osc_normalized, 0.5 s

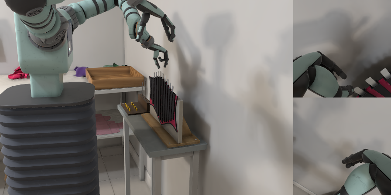R 359 -335 483, 0 0 -100, 100 0 0, 81, tips 13 -10 103, 18 89 104, 3 90 105. L 475 131 305, 10 -2 -99, -96 -25 -9, 8, tips 13 -25 104, 13 -55 105, 5 -36 63. Base. Camera 201 -1249 581, 14 95 -29, 99 -15 0

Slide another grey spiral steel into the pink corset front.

[-0.001, 0.003, 0.001, 0.000, 0.000, 0.000, -1.00, 0.000, 0.000, 0.000, 0.000, 0.000, 0.000, 0.000, 0.000, 0.000, -0.091, 0.730, -0.022, 0.017, 0.005, -0.012, 0.78, 0.000, 0.000, 0.000, 0.000, 0.000, 0.000, 0.000, 0.000, 0.000, 0.000, 0.000, 0.000]
